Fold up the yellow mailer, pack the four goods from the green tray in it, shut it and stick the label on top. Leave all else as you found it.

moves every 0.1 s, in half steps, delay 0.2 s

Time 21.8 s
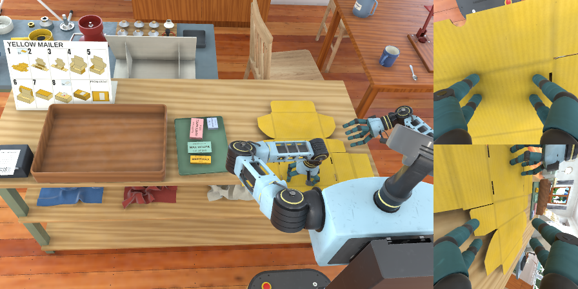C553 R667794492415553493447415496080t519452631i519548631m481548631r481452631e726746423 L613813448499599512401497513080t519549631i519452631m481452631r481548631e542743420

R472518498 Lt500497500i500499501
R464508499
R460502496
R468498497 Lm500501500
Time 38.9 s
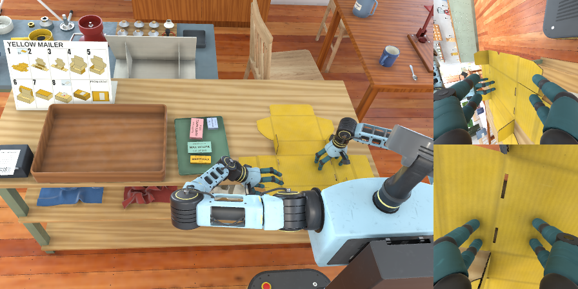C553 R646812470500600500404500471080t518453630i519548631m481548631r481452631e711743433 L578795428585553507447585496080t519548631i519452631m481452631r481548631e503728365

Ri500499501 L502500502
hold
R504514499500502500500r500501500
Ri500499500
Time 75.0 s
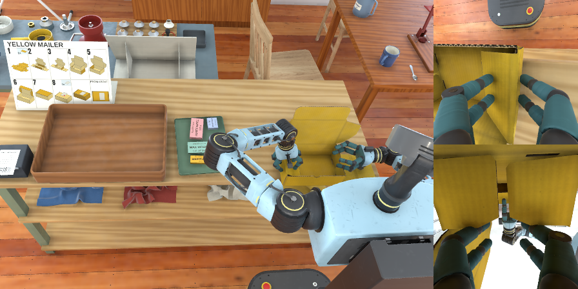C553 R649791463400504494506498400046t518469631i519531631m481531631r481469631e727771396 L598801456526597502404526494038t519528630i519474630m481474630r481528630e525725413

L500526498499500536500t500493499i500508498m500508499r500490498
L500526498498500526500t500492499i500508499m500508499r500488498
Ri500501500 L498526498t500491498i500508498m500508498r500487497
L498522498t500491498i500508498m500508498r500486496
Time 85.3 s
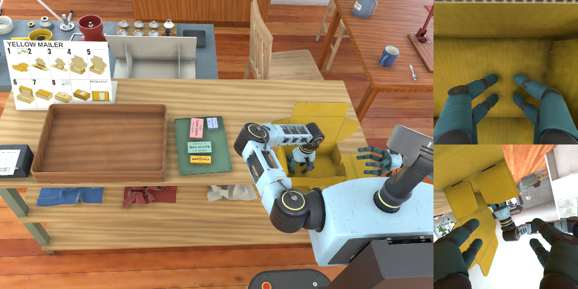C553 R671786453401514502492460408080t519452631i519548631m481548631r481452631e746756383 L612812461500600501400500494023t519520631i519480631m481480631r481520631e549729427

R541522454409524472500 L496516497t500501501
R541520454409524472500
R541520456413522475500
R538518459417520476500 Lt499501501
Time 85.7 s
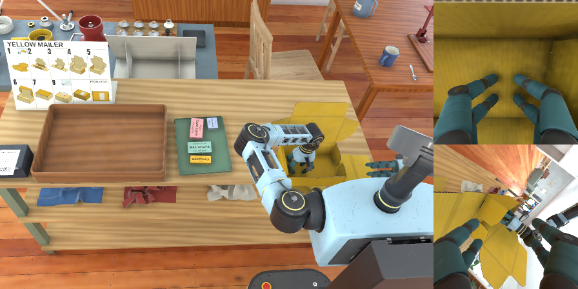C553 R679790445405532504472422444080t519452631i519548631m481548631r481452631e754738381 L612812461500600501400500494023t519520631i519480631m481480631r481520631e549729427

R531516466432516480500
R524510475450512484500 Li500499501r500501501
R512506486471506492500 Lm500499501
hold
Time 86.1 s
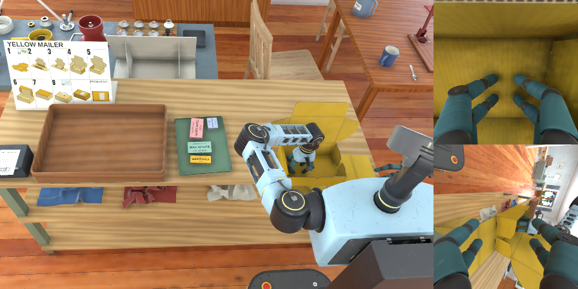C553 R685793439411545497456411488080t519452631i519548631m481548631r481452631e756723384 L612812461500600500400500494023t519520631i519480631m481480631r481520631e550729427

hold
Li500499501m500498501
hold
R498502500 Lt499501501
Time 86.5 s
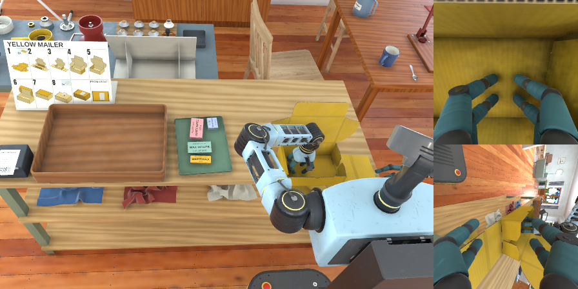C553 R686794437412546494454411497080t519452631i519548631m481548631r481452631e756721384 L612812461500600500400500494023t519520631i519480631m481481631r481520631e550729427

R500518500
R500538500
R502562502
R501574506 L496518497500500500500t499502501
R498568516 Li500498501
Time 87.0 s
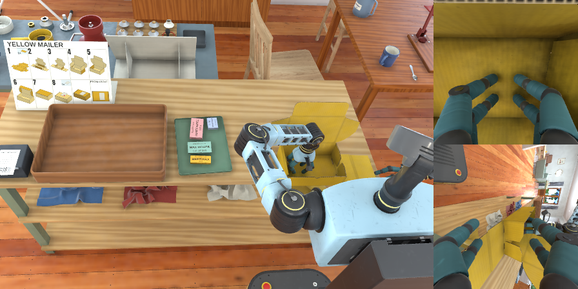C553 R687798437412546494454411497080t519452631i519548631m481548631r481452631e756725383 L612812461500600500400500494023t519520631i519480631m481480631r481520631e550729427

R496550528
R495526536 Lm500497500
R495510534
R496494524
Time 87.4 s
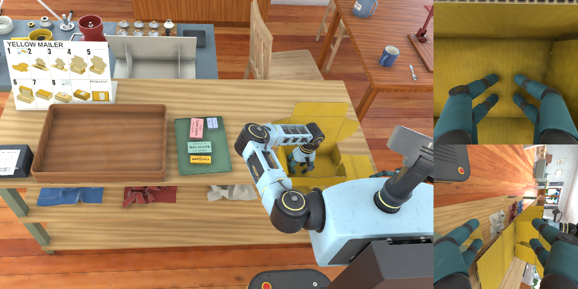C553 R687809440411546494454411497080t519452631i519548631m481548631r481452631e753742380 L612812461500600500400500494023t518520631i519481631m481481631r481520631e550729427

R496482512t500501500m500499500
R499466504t500506500i500491500m500491500r500508500 Lt500502501r500502500
R500454500t500514500i500480499m500480499r500519499 Lm500499501
R496440501t500523498i500465495m500465495r500535495
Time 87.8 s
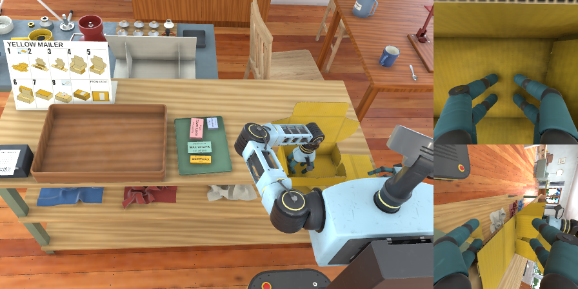C553 R686808444412546494454411497080t519452631i519548631m481548631r481452631e751746382 L612812461500600500400500494023t518520631i519481631m481479631r481520631e550729427

R489430504t500523497i500466493m500466493r500535493 Lm500500501
R479422507500500500500t500496500i500508500m500508500r500493500 Li500497502
R469418507t500492502i500516503m500516503r500484502
R457420504499500504500t500489502i500520504m500520504r500476503 Lr500500501
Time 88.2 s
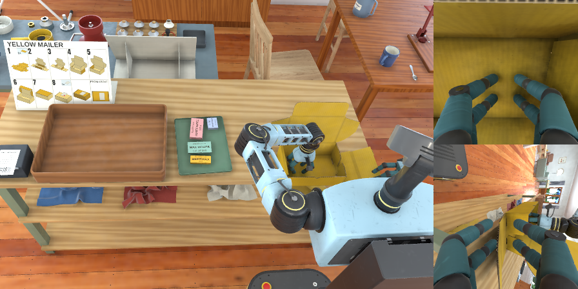C553 R686797444412547495453412497024t519476629i519516627m481515627r481482628e754738382 L612812461500600500400500494023t519520631i519481631m481479631r481521631e550729427

R447424500499500508500t500499500i500506501m500506501r500488500 L494518497i500496501r500499500
R440432497500500512500m500501500r500495500
R432440496500500514500t500505500i500496500m500497500r500496500
R424450495500500514500t500507499i500488498m500488498r500512499 Li500496501r500499500
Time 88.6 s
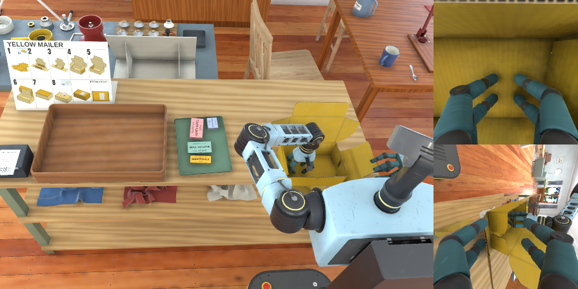C553 R680785445411546495454411497053t519465631i519534631m481534631r481459631e756730383 L612812461500600500400500494023t519520631i519481631m481479631r481521631e550729427

R418460496498500514500t500505500i500491499m500491499r500511500 Li500495501m500501500
R416472496498498512500t500505499i500491498m500491498r500514499
R418484496498500512500t500505499i500493499m500493499r500511499 Lr500499500
R424492495501500508500t500506499i500494499m500493499r500510499
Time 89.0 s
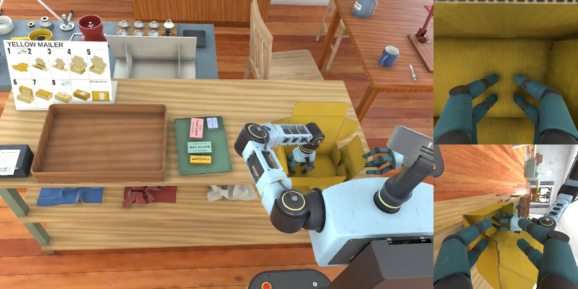C553 R666775444408538494462408498038t519471631i519526630m481525630r481463631e755733384 L612812461500600500400500494023t519520631i519481631m481479631r481521631e550729427

R430500496t500498501i500505501m500505501r500505500
R438508497m500507502r500503501 Lr500498500
R444518496t500496501 Li500495501
R468528497 Lm500502500
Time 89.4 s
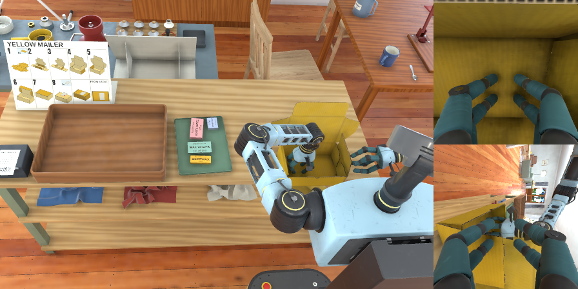C553 R653774443406534494466406498032t519475630i519523630m481522630r481472630e751743387 L612812461500600500400500494023t519520631i519480631m481479631r481520631e550729427

R492536499
R518540501m500501500r500499501
R530540502r500496501
R526528502r500494501 Lm500503500
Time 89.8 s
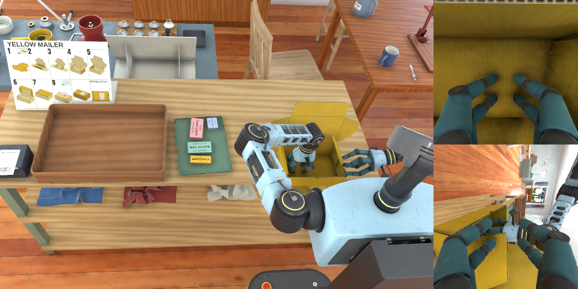C553 R649779443406534494466406497039t519472631i519527631m481527631r481476630e749749388 L612812461500600500400500494024t519520631i519480631m481479631r481520631e550729427

Rr500493501
Rr500492502
Rr500492502
Rr500491502
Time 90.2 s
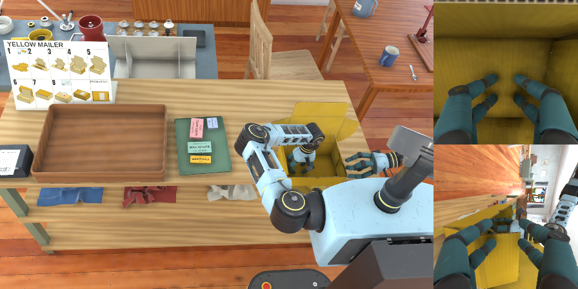C553 R653783443406534494466406497039t519472631i519528631m481528631r481477630e749749387 L612812461500600500400500494024t519520631i519480631m481479631r481520631e550729427

R496504499500500498500t500495500i500506500m500506500r500484501
R498508502500500484500t500494500r500482501 Lt499502500m500504499
R498512502501498468500r500482500
R496514501502498456500r500484500
R495516503503498454500t500495500i500506500m500505500r500482499 Lt500502501m500503500
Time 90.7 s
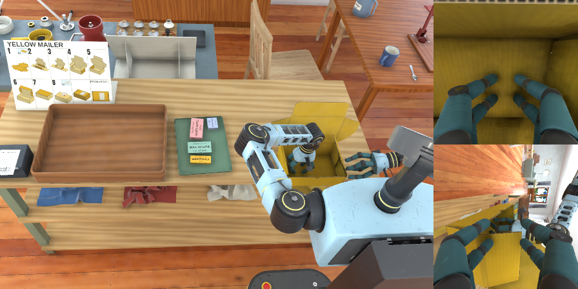C553 R653784443408538495462408497048t519467631i519532631m481532631r481470631e749748387 L612812461500600500400500494024t518520631i519480631m481480631r481520631e550729427

R499516508502500462500t500495500i500506500m500505499r500494499 Lm500499501
R502516514502500474500r500502500
R500516524499500490500m500499500r500506500 Li500497502m500497500
R499516536500502500500t500496500i500505500m500498500r500503500
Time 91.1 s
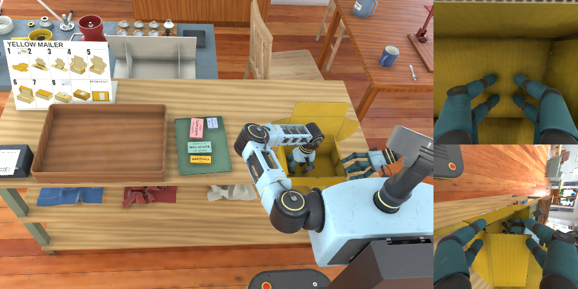C553 R653787444420559494441420495058t519462631i519537631m481543631r481454630e749745391 L612812461500600500400500494024t518520631i519479631m481483631r481519631e550729427

R496518542t500496500m500496501 Li500498502m500497500
R494518544t500497500i500503500m500494501
R492518543499502496500t500499500m500493501 Lt500504501i500499501
R487520545499504490500m500490501r500501501 Li500500501
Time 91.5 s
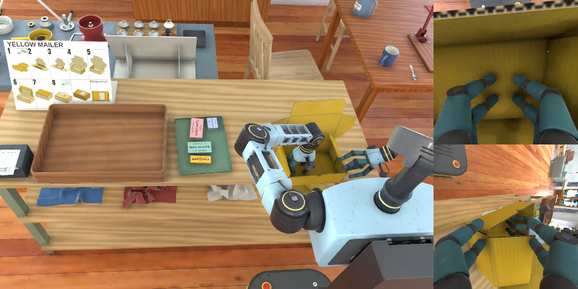C553 R653789449420560494440420494067t519459631i519541631m481548630r481458631e747749394 L612812461500600501400500494025t518519631i519478631m481480631r481519631e550729427

R483522546499504480500m500488501 Lt501504501r500501500
R481524546498506469500t500501500i500498500m500494501r500503501
R480524541498506461500t500506500i500490500m500487501r500512500 Lm500501500
R481524534498508457500r500513500
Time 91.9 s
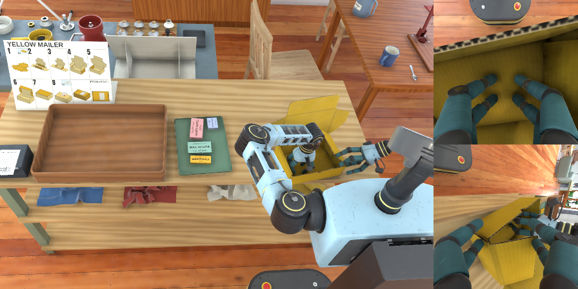C553 R652792454425566494435425492067t519458631i519542631m481552630r481455631e743752399 L612812461500600501400500494025t518521631i519479631m481479631r481519631e550729427

R483522518499506455500t500506500i500491500m500487501r500512500 Lr500501500
R487518504502504458500t500504500i500495500r500510500 Lt501502502i500499502
R490518501502502462500t500506499i500493499m500491499r500511499 Lt500499500i500503499m500503499r500497499
R490520501501500466500t500501500i500503500m500495500r500499500 Lt500495499i500509498m500509498r500492498
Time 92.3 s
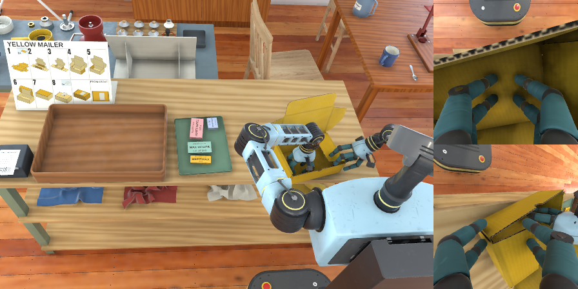C553 R650796460443582496418443494052t519464631i519532631m481542631r481462631e737753408 L612812461500600500400500494025t519521631i519480631m481480631r481520631e550729427

R490520499501500468500t500499500 Lt500494498i500510497m500509497r500490497
R492526499501500468500t500500501i500501501m500495500 Lm500506498r500494498
R492532499501500468500t500501500 Li500504499m500502500r500498500
R496538497503500468500t500504500i500496502m500495500 Lt500498500i500499500m500498501r500503501
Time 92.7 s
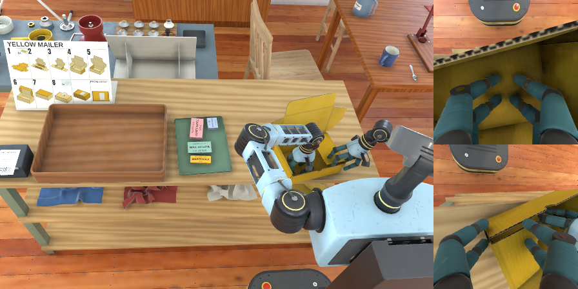C553 R650798460459591498409459493052t519466631i519534629m481539631r481463631e732753413 L612813461500600500400499494017t518519630i519485629m481487629r481513629e550729427

R496544497503500468500m500495500 Lt500499501i500496501m500496501r500504501
R498550498503502468500t500505500m500489500 Lt500500501i500495501m500495501r500504501
R498554498503502466500t500504500m500488500 Lr500504501
R500558498503502464500t500505500i500488505m500501500 Lt501501501i500496501m500496501r500503501
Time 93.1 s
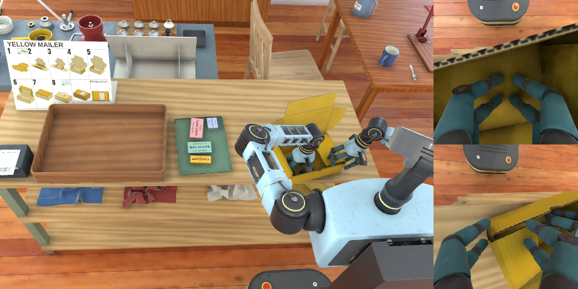C553 R650797460469595498405469493052t519469631i519537627m481538631r481462631e729753417 L612813460499600500400499494014t518518629i519487629m481488629r481513629e550729427

R497504506500500500500t500501500i500497505m500501499r500501500 L497504506500500500500t501500501m500498501
R497504506499500504500t500499500i500496506m500501500r500502501
Rt500496500i500495505m500498500r500504500 Li500498501
Rt500494500i500495502m500496500r500505500
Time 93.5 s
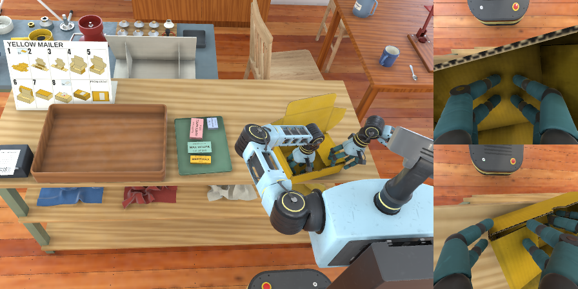C553 R651797460475597496403475493048t519474631i519538626m481536631r481462631e726752419 L612813460499600500400499495017t518518630i519485629m481484629r481516629e550729427

hold
R499500496502500498500t500492500i500501500m500501500r500498500 Lm500498501
R503500494500496512500 Lt500502501i500498501m500498501r500502501
R507496493500490528500i500502500
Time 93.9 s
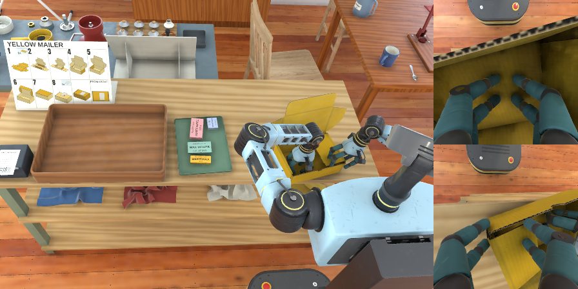C553 R650797461473596497404473493051t519468631i519535631m481535631r481466631e727753419 L611813461499600500400499494017t519517630i519484630m481484630r481516630e550729427

R509494491499480536500i500502500 L498504498500500500500m500497501
R512494490497472532500m500501500
R510498489497466522500 Li500498501
R507500491497466510500
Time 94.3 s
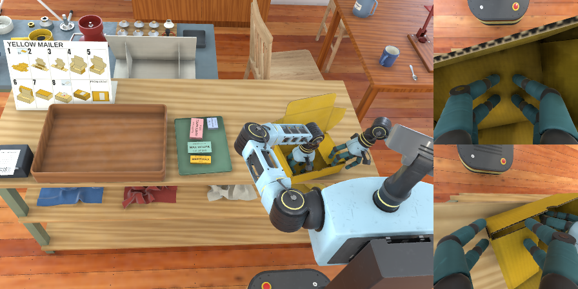C553 R651796460459591495410459487058t519463631i519537631m481538631r481463631e731753415 L612812461499600500400499494018t519518630i519483630m481483630r481517630e550729427

R503502492497474504500m500499501
hold
hold
hold
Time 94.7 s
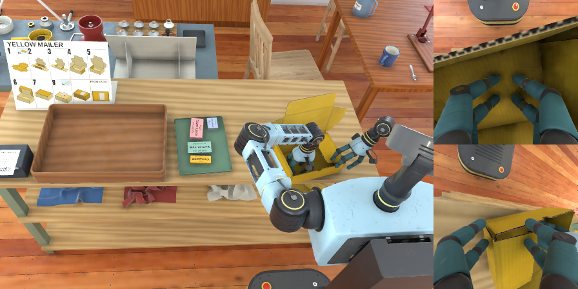C553 R652796459455588485417452472059t519463631i519537631m481538631r481463631e732753414 L612812461499600500400499494018t519518630i519483630m481483630r481517630e550729427

R499506494501500494500m500498500
R497512492503500490500i500499500m500499500r500501500
R497518492506500485500t500504500i500493500m500494499r500506500 Li500498501
R497520493507500481500t500509499i500486498m500487498r500514498
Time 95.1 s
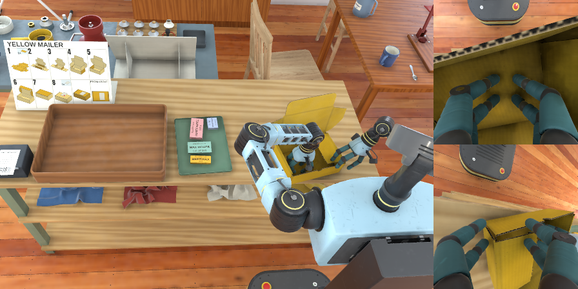C553 R652797458456588485416453472059t519463631i519537631m481538632r481463631e732753414 L612812461499600500400499494018t519518630i519483630m481483630r481517630e550729427

R497520495507500477500t500516497i500477495m500477495r500523495
R499522496508500475500t500511498i500484497m500481497r500517497
R497520495508500475500t500497501i500506502m500500501r500498501
R497520495508500475500t500495502i500510503m500502502r500498502
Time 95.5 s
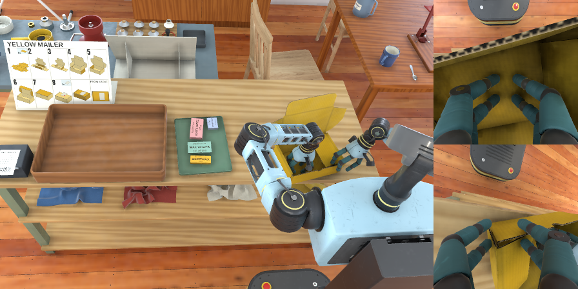C553 R653800458466593489412464470031t519474629i519522629m481529630r481471630e731753415 L612812461499600500400499494018t519518630i519483630m481483630r481517630e550729427

R498520498507500477500t500495502m500503502r500497502
R500516500507500479500t500500501i500500501m500500501
R504514501505500479500t500506499i500490498m500490498r500509498
R504512501505500481500i500489498
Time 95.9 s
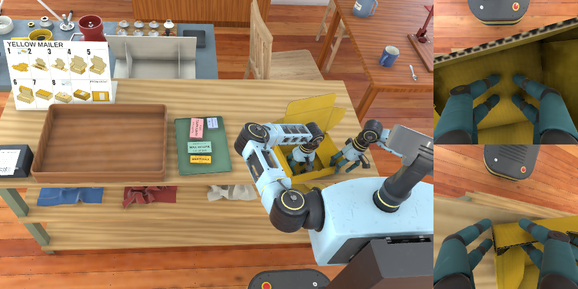C553 R653803458479598493408478469041t519471631i519528631m481531631r481470631e728753418 L612812461499600500400499494018t519518630i519483630m481482630r481517631e550729427

R504510501507500481500t500506499i500490498m500489498r500509498
R504508501507500481500t500504499i500494499m500491498r500507499
R504508501507500481500t500504499i500495499m500491498r500506499
R504506501507500481500t500504499i500495499m500490498r500507499
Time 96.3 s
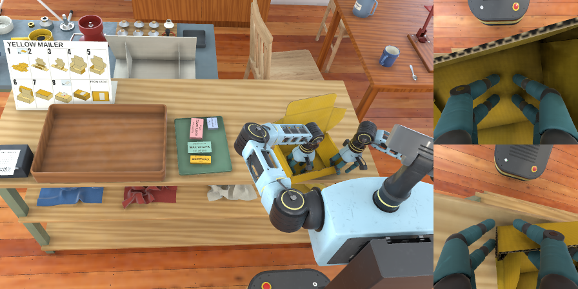C553 R654805458491600497406490468025t519477630i519518629m481526630r481477630e725753420 L612812461499600500400499494018t519518630i519483630m481482630r481517631e550729427

R504506501504500484500t500505500i500494499m500489498r500508499
R506502501503500490500t500505500i500494499m500489498r500508498
R508500501t500505499i500493498m500488497r500509497
R510498501t500506499i500492498m500487497r500511497
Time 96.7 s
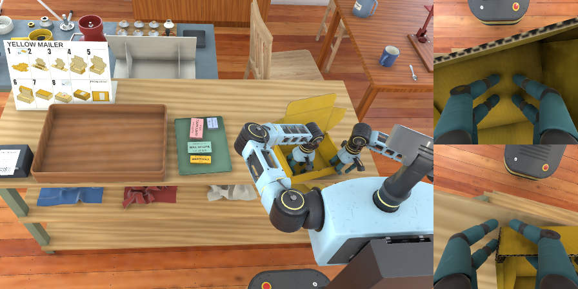C553 R655806458501600500405501468014t519482629i519512628m481521630r481482629e722753422 L612812461499600500400499494018t519518630i519483630m481482630r481517631e550729427

Rt500506499i500492498m500486496r500511497
R506498501t500506498i500493497m500484495r500512496
Ri500494498m500482494r500512496
Rt500504498i500495497m500481493r500513494
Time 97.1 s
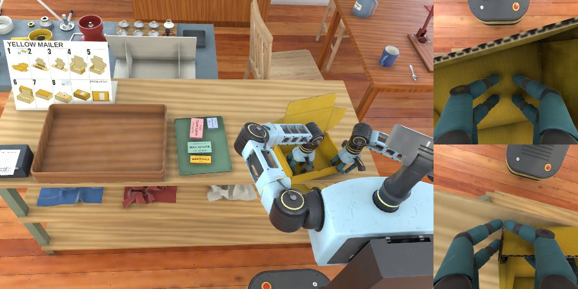C553 R656806459502600501405502468000t519489628i519504626m481519630r481486629e722753422 L612812461499600500400499494019t519518631i519483630m481482630r481517631e550729427

Rt500504498i500494497m500480492r500514494
Rt500505498i500493496m500479491r500515493
Ri500492496m500478491r500516493
Rt500506498i500491496m500477490r500517492
